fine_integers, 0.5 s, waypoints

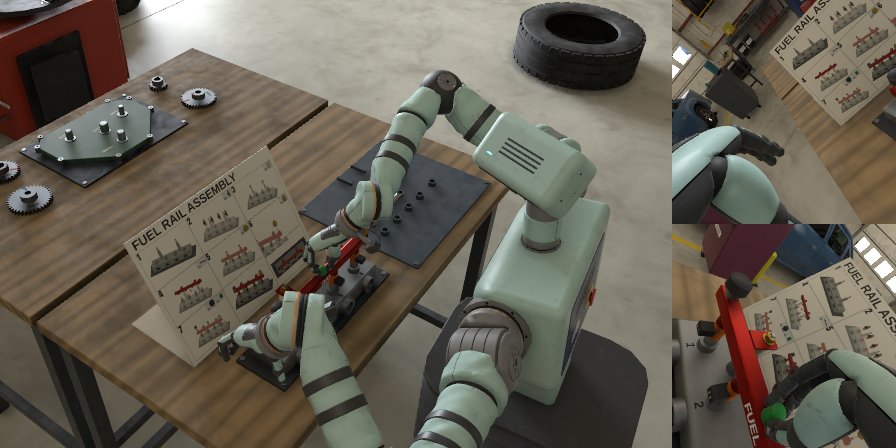R 437 74 149, 0 -1 -100, 87 49 -1, 6, tips 8 30 103, 21 48 105, 5 49 105. L 359 425 273, 0 0 -100, -100 0 0, 81, tips 13 10 103, 18 -89 104, 3 -89 105. Base. Camera -67 970 1170, 35 -67 -66, -87 -49 3
43746,7398,14878,15909,27080,-121,597,824,2990,10338,2116,4782,10492,492,4911,10459,35879,42540,27276,22193,-22202,-2,8060,1266,1029,10332,1784,-8899,10428,344,-8947,10526,0,0,0

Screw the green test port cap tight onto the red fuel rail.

43765,7494,14926,22353,22117,-134,0,1966,4363,9863,1905,4106,10211,489,4246,10183,35887,42553,27269,22185,-22199,-6,8060,1266,1029,10332,1784,-8899,10428,343,-8947,10526,14,2,0
